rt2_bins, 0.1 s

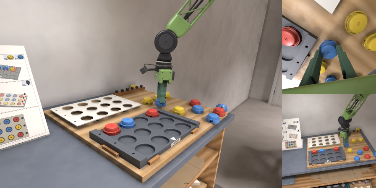R 999 31 57, 0 1 -100, 22 -97 -1, 36. Base. Camera 1021 793 301, 8 -96 -28, -99 -10 5

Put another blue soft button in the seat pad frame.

0 133 139 135 128 128 128 188 128 128 128
